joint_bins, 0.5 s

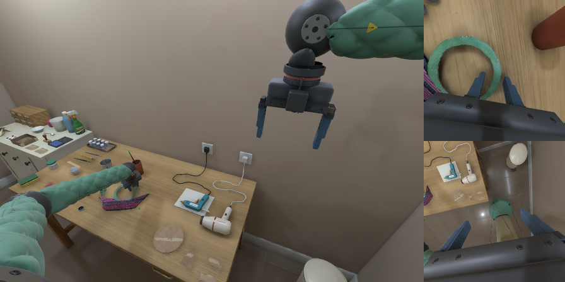R joints 118 30 -92 121 -63 88 -89, 542 26 703, 0 0 -100, 0 -100 0, 110. L joints 32 59 -50 58 57 -53 -110, 738 846 21, 19 26 -95, 92 -37 9, 40. Torso joints 886. Camera 146 41 917, 78 33 -53, 39 -92 0

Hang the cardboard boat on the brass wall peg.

128 128 128 128 128 128 128 255 128 127 128 127 128 128 128 93 128
